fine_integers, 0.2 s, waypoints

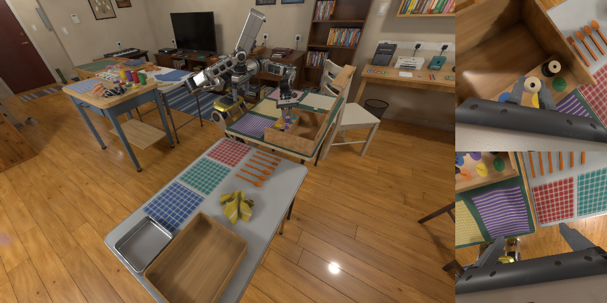R 282 -336 282, 0 0 -100, 6 -100 0, 110. L 513 -179 116, 36 -35 -86, -69 -72 0, 27. Base. Camera 899 -1179 728, -52 57 -63, 78 63 -7
28199,-33567,28210,-31381,-864,23,11000,51261,-17855,11640,26500,-10695,7183,2683,0,0,0

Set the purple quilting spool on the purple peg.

28198,-33569,28207,-31379,-863,23,11000,51208,-17804,10963,26409,-10886,7095,27,0,-3,-10
